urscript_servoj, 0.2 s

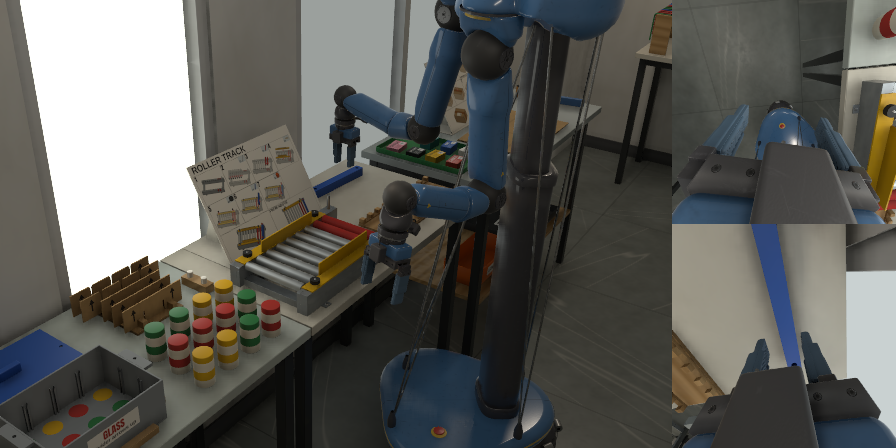R joints 44 6 94 0 -101 -93, 362 -491 82, 0 1 -100, 75 -66 -1, 46. L joints 40 -15 127 1 -102 -2, 305 397 147, 14 10 -98, 61 -79 1, 94. Torso joints 777. Base. Camera 454 1848 1081, -3 -88 -47, -100 2 2
servoj([0.7765, 0.1102, 1.6434, 0.0079, -1.7615, -1.6274]) # right
rq_move(130) # right
servoj([0.6918, -0.2600, 2.2171, 0.0129, -1.7833, -0.0351]) # left
rq_move(0) # left
set_torso([0.777])
set_base([0.000, 0.000, 0.0000])

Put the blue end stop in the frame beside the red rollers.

servoj([0.7819, 0.1200, 1.6301, 0.0020, -1.7524, -1.6546]) # right
servoj([0.6947, -0.2591, 2.2152, 0.0096, -1.7819, -0.0339]) # left
set_base([0.000, 0.000, 0.0001])
